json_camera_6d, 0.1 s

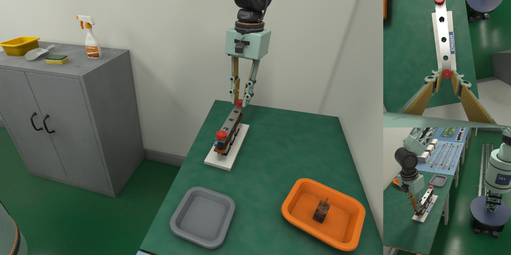R 181 -108 890, 1 83 56, -80 -34 50, 30. Base. Camera 543, 0 -83 -56
{"arm": {"position": [0.181, -0.108, 0.890], "rotation": [-0.605, 0.449, -0.658, -0.796, -0.336, 0.503], "gripper": 0.030}, "base": [0.000, 0.000, 0.000]}

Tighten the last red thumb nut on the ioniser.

{"arm": {"position": [0.181, -0.108, 0.889], "rotation": [-0.721, 0.392, -0.572, -0.693, -0.401, 0.599], "gripper": 0.045}, "base": [0.000, 0.000, 0.000]}
